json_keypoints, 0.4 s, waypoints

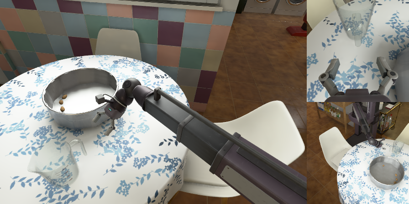R 342 684 880, -64 52 -57, 61 79 3, 70. Camera -50 425 1435, 71 11 -69, 16 -99 2
{"arm": {"points": [418.5, 622.4, 948.4, 314.1, 648.8, 878.9, 369.3, 719.9, 881.2]}}

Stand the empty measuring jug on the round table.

{"done": true}
